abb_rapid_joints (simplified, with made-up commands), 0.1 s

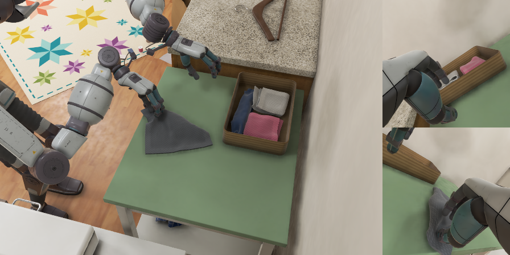R joints 61 8 -65 114 -35 -116 73, 631 72 33, 39 -19 -90, 79 -44 43, 32, tips 22 31 153, 30 84 155, 6 84 155. L joints 107 60 -93 117 16 -53 80, 797 213 125, 43 -4 -90, -90 9 -44, 60, tips 21 -18 153, 30 -98 154, 6 -98 154. Torso joints 408. Camera 1004 -855 1079, -16 63 -76, 97 23 -1
T_ROB_R: MoveAbsJ [61.3,8.1,-64.9,114.2,-34.7,-116.0,73.0], v10, fine, tool0;
T_ROB_R: g_MoveTo 31.9;
T_ROB_R: Set_thumb [21.5,31.5,153.0];
T_ROB_R: Set_index [29.8,83.6,154.6];
T_ROB_R: Set_middle [5.8,83.9,154.8];
T_ROB_L: MoveAbsJ [107.5,59.9,-92.9,117.4,15.8,-52.9,80.2], v10, fine, tool0;
T_ROB_L: g_MoveTo 59.6;
T_ROB_L: Set_thumb [20.8,-17.8,153.4];
T_ROB_L: Set_index [30.2,-97.5,154.5];
T_ROB_L: Set_middle [5.8,-98.1,154.3];
Set_torso [407.9];

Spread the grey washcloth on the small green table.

T_ROB_R: MoveAbsJ [56.8,2.8,-60.7,111.2,-43.2,-116.5,69.2], v300, fine, tool0;
T_ROB_R: g_MoveTo 34.0;
T_ROB_R: Set_thumb [21.7,29.3,153.7];
T_ROB_R: Set_index [29.8,83.3,154.6];
T_ROB_R: Set_middle [5.8,83.5,154.7];
T_ROB_L: g_MoveTo 59.8;
T_ROB_L: Set_thumb [21.0,-17.5,153.4];
T_ROB_L: Set_index [30.2,-97.4,154.5];
T_ROB_L: Set_middle [5.9,-97.7,154.3];
